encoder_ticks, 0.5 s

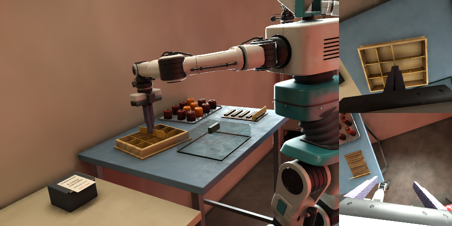R joints 120 54 -101 98 -71 100 -136, 447 -288 256, 0 0 -100, 0 -100 0, 128. L joints 87 79 -93 85 -89 87 20, 414 528 64, -6 -1 -100, 24 -97 0, 1. Torso joints 385. Base. Camera -806 1012 508, 87 -41 -28, -45 -89 -10
3412,2662,896,3167,1242,3190,506,128,3036,2945,991,3013,1034,3039,2271,1,385,0,0,2048

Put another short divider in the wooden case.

3412,2662,896,3167,1242,3190,506,128,3018,2970,986,3051,1019,2987,2285,0,385,0,0,2048
